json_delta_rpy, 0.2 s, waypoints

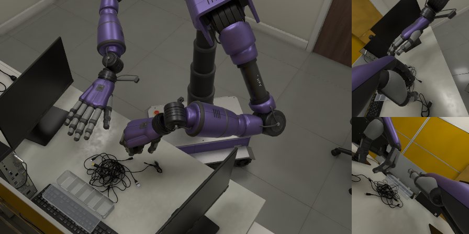R 627 412 851, 24 45 -86, 40 76 51, 48, tips 104 177 133, 46 244 177, 8 259 188, -31 247 178, -73 206 158. L 429 570 880, 0 0 -100, -94 34 0, 46, tips 26 -46 218, 42 -118 220, 11 -119 219, -17 -71 115, -37 -69 104. Camera 471 1529 2286, -12 -62 -78, -98 17 2

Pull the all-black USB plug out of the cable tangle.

{"right": {"position": {"x": -0.6, "y": 0.0, "z": -1.0}, "rotation": {"roll": -0.4, "pitch": 0.2, "yaw": 0.0}, "grip": 0.22, "thumb": {"thumb_x": -2.1, "thumb_y": -14.0, "thumb_z": 10.4}, "index": {"index_x": -11.0, "index_y": -38.9, "index_z": 27.3}, "middle": {"middle_x": -1.1, "middle_y": -36.9, "middle_z": 18.5}, "ring": {"ring_x": 1.6, "ring_y": -22.2, "ring_z": 15.1}, "little": {"little_x": 0.9, "little_y": -5.2, "little_z": 3.7}}, "left": {"position": {"x": 0.1, "y": 0.1, "z": -0.2}, "thumb": {"thumb_x": 0.1, "thumb_y": 0.7, "thumb_z": 0.2}, "middle": {"middle_x": 0.0, "middle_y": -0.6, "middle_z": 0.4}, "ring": {"ring_x": -0.1, "ring_y": -0.3, "ring_z": -0.5}, "little": {"little_x": 0.6, "little_y": -0.1, "little_z": 0.0}}}
